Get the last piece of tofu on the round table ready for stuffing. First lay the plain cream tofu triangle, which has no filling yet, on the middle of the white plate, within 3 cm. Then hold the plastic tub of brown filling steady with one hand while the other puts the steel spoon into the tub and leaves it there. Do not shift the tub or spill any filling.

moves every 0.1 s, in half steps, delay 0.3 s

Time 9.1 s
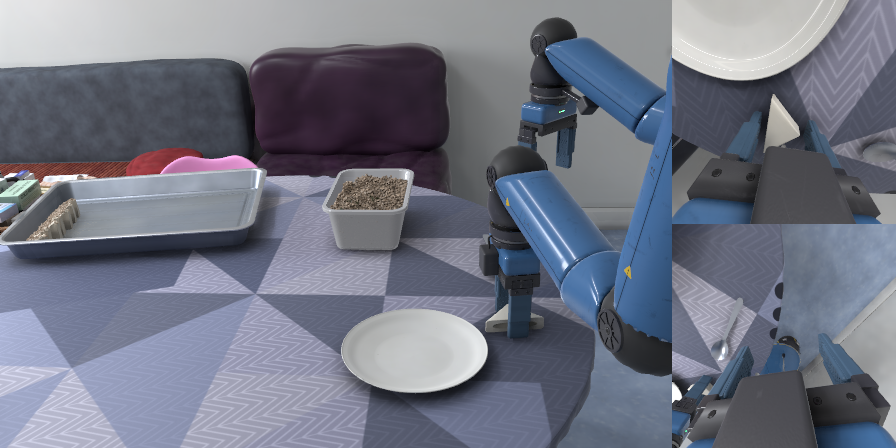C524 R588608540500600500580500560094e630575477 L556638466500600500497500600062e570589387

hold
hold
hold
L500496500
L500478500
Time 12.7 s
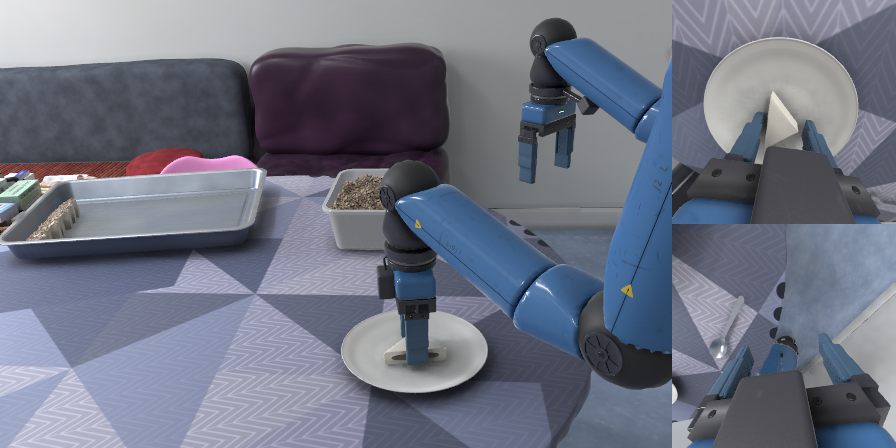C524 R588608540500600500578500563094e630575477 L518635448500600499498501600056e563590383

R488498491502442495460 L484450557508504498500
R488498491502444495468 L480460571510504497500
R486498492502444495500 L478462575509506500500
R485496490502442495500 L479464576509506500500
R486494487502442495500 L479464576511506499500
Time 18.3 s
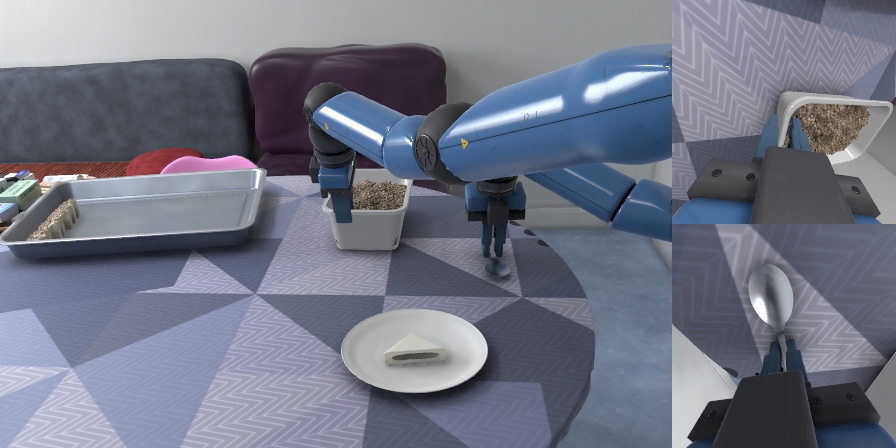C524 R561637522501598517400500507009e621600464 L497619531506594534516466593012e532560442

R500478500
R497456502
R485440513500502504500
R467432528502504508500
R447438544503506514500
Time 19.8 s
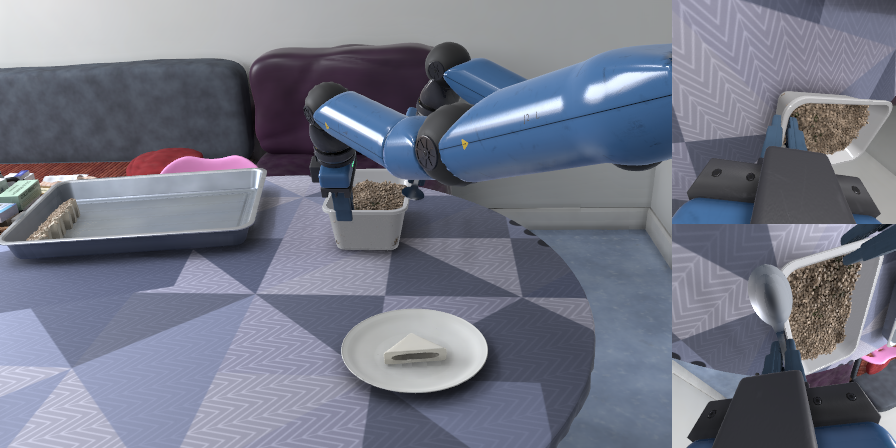C524 R530610548478594525406473519008e601572484 L497619531506594534516466593010e532560442

R493498504502500503500
R500502500501500502500
hold
R502502499
R499516498
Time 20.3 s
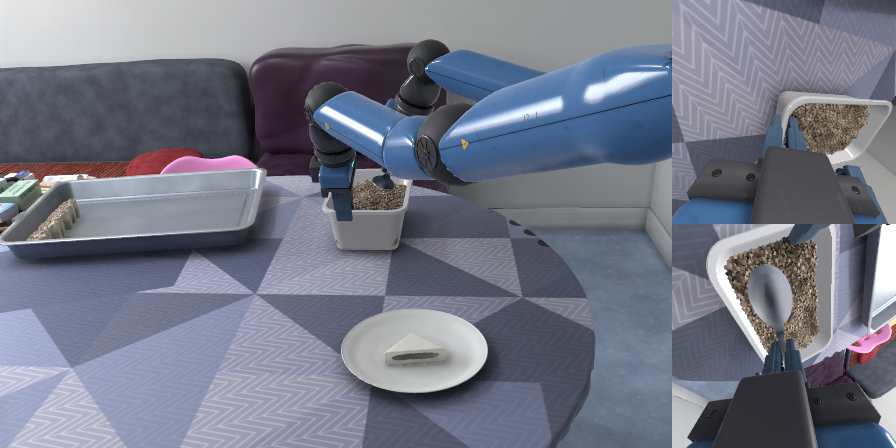C524 R519608558470591529410463524008e597561488 L497619531506594534516466593010e532560442

R499532498
R502542499
R502544499
R500540500
R500532500500500500514
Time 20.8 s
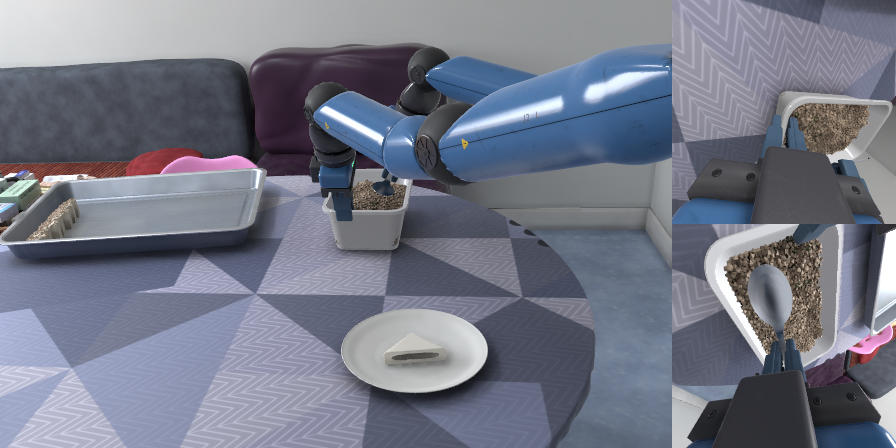C524 R519612558470591529410463524008e597561488 L497619531506594534516466593010e532560442

R500518500
hold
R502502499
hold
L497500499
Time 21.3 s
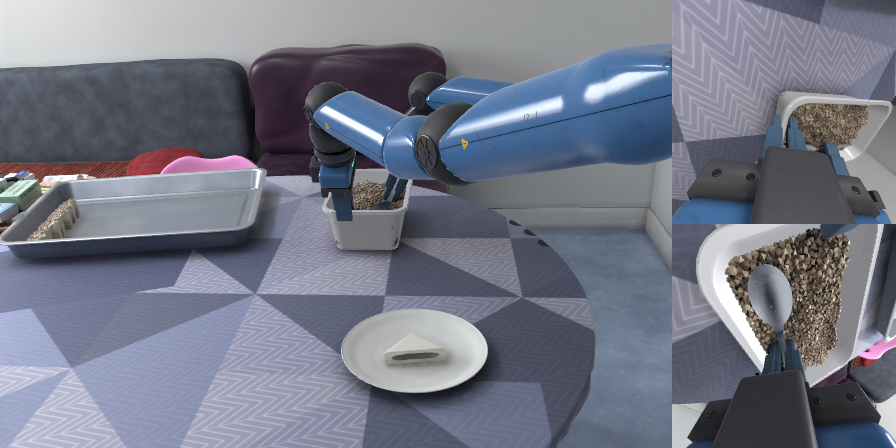C524 R519622558470591529410463524008e597561488 L497619531506594534516466593010e532560442

R504506500
hold
hold
R504506500500502500500
hold
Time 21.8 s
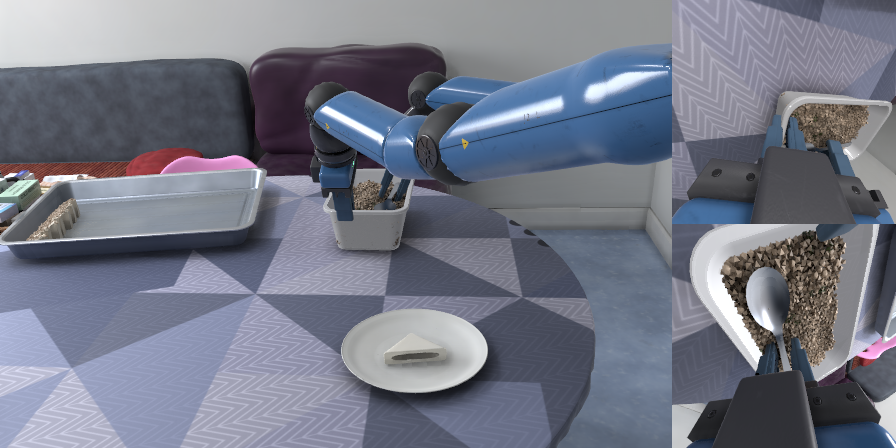C524 R518621558470591530410462523021e596560488 L497619531506594534517466592010e532560442

hold
hold
hold
hold
hold
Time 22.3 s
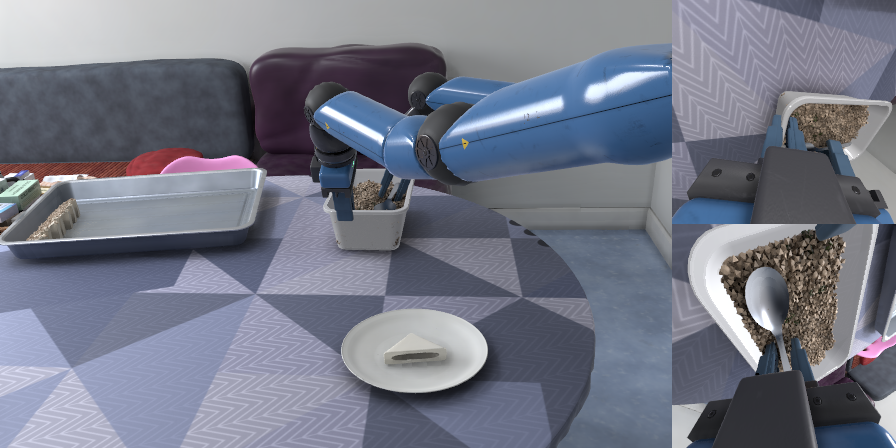C524 R518621558470590530411462524021e597561488 L497619531506594534517466592010e532560442

R506488499 L497500499500498500520
R506468499499500498540
R510448497499502498540
R512434489500502500540
R518430483500500500540
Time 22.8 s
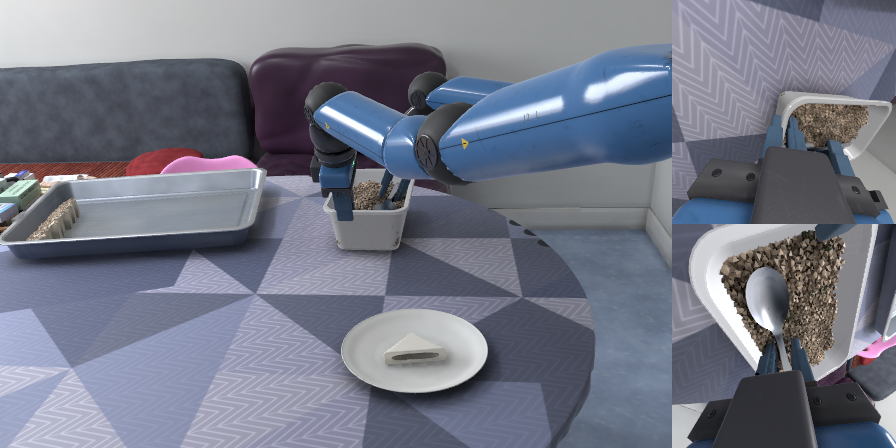C524 R518621557470590530411462524021e597562488 L497619531506594534517466592010e532560442

R522432478500500500540 L499498498
R520446482499500498535 L500484496
R514462488 L499466489502498499540
R508480493 L500446484
L504432482
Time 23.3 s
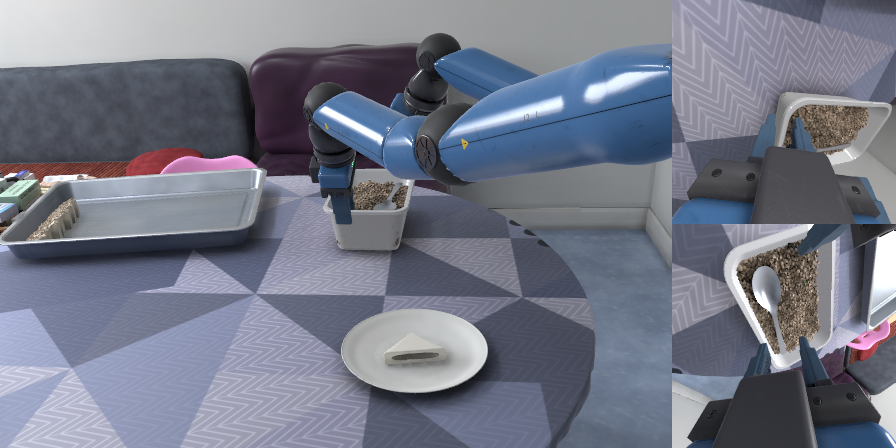C524 R522605555470591530411462524042e600568485 L497619531506594533517466593025e532560442

L506426483
L506428483
L507442487
L504460491
L503480496
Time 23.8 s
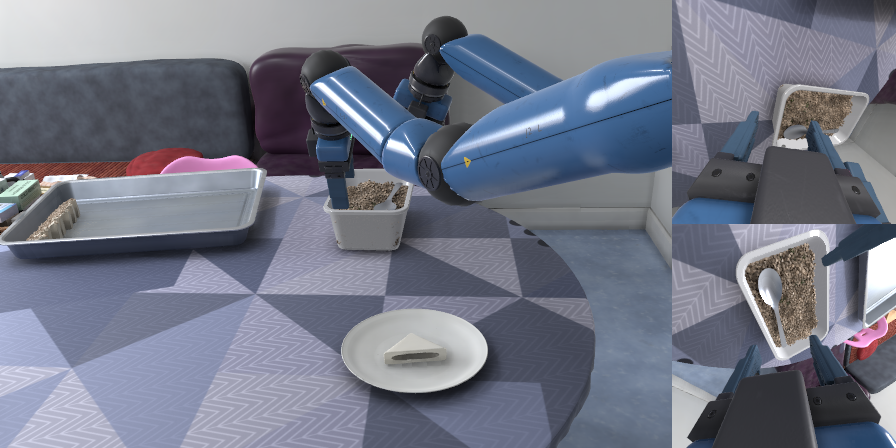C524 R525598552471591530410463525070e600569485 L497606527506594535515465592070e533565439

hold
hold
hold
hold
hold
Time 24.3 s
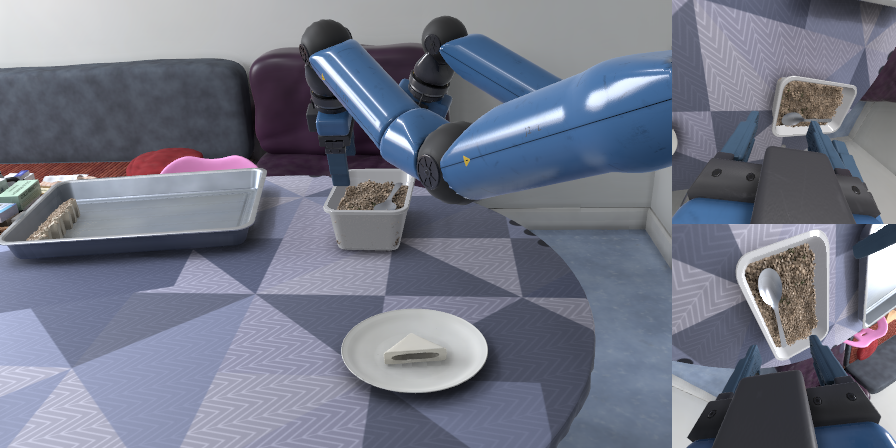C524 R525598552471591530410463525070e600569485 L498594525506594534515465592070e532565439

hold
hold
hold
hold
hold
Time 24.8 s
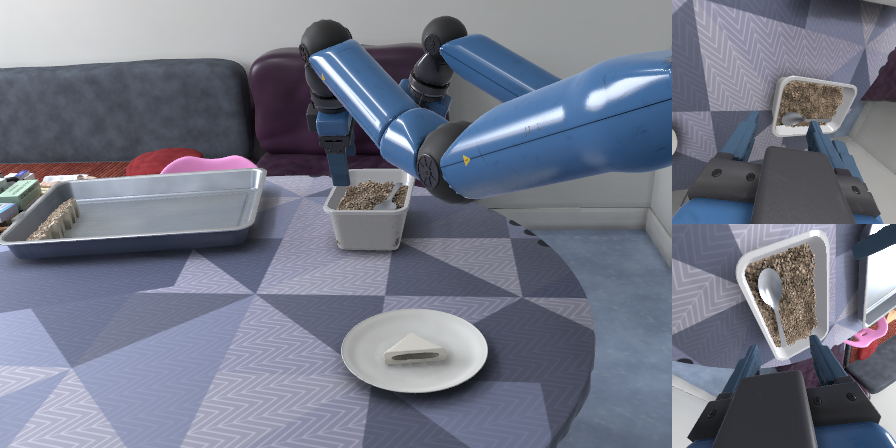C524 R525598552471591530410463525070e600569485 L498594525506594534516465592070e532565439

hold
hold
hold
hold
hold
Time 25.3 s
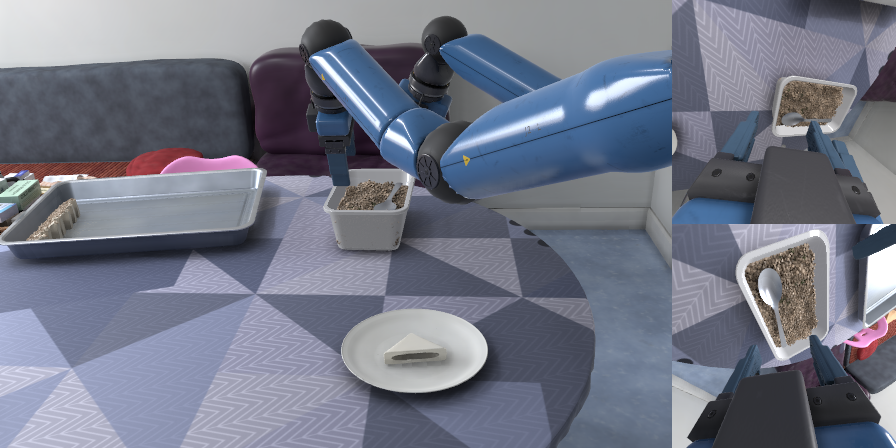C524 R525598552471591530410463525070e600569485 L498594525506594534516465592070e532565439

hold
hold
hold
hold
hold
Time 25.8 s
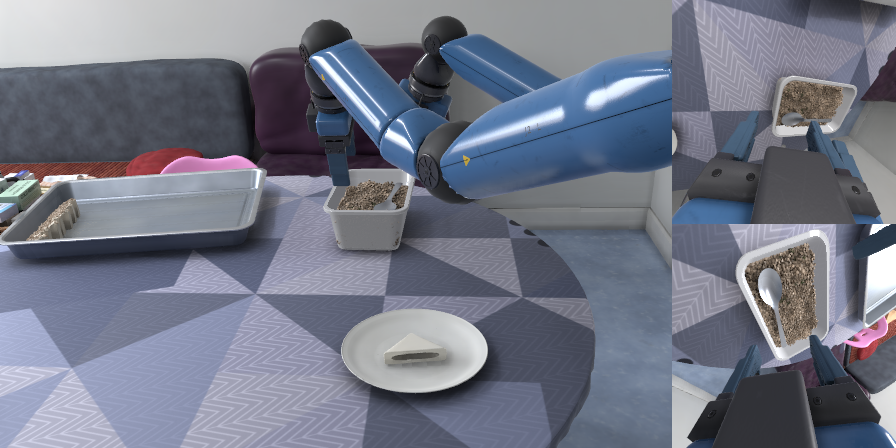C524 R525598552471591530410463525070e600569485 L498594525506594534516465592070e532565439

done
